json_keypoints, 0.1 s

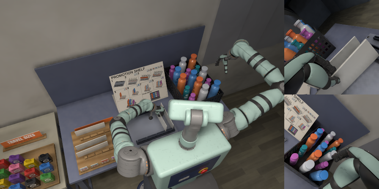R 396 -482 436, -24 8 -97, 97 -8 -24, 81, tips 13 -10 103, 18 89 104, 3 90 105. L 430 -112 69, -2 -7 -100, -1 100 -7, 0, tips 13 -32 104, 20 -44 105, 5 -45 105. Base. Camera -278 297 1348, 58 -22 -79, -37 -93 -1
{"right": {"points": [424.4, -491.4, 552.6, 347.5, -478.3, 448.5, 444.7, -486.4, 424.1], "thumb": [12.6, -10.4, 103.3], "index": [17.8, 89.0, 104.3], "middle": [3.4, 89.6, 105.3]}, "left": {"points": [431.9, -104.1, 188.7, 429.5, -102.2, 68.4, 429.8, -122.2, 69.7], "thumb": [13.4, -32.2, 104.3], "index": [19.9, -44.3, 105.4], "middle": [4.7, -44.8, 105.0]}, "base": [0.0, 0.0, 0.000]}

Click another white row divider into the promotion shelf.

{"right": {"points": [424.7, -491.5, 552.5, 347.7, -478.4, 448.4, 445.0, -486.5, 424.1], "thumb": [12.6, -10.3, 103.3]}, "left": {"points": [426.3, -103.1, 186.0, 427.6, -101.4, 65.7, 427.7, -121.3, 67.0], "thumb": [14.9, -41.7, 101.2], "index": [19.0, -39.7, 103.5], "middle": [5.4, -41.7, 104.0]}, "base": [0.0, 0.1, 0.000]}
